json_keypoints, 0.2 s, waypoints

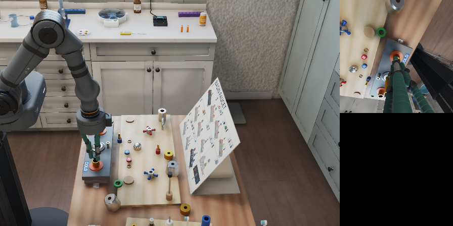R 369 -126 110, 0 0 -100, -44 -90 0, 18. Base. Camera 532 -1168 1093, 9 79 -60, 100 -8 4
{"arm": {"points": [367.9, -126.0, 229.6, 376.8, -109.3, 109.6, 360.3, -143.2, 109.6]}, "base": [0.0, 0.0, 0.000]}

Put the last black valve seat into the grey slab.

{"arm": {"points": [367.8, -126.9, 225.7, 374.9, -112.7, 105.7, 360.9, -141.4, 105.7]}, "base": [-0.1, 0.0, 0.000]}
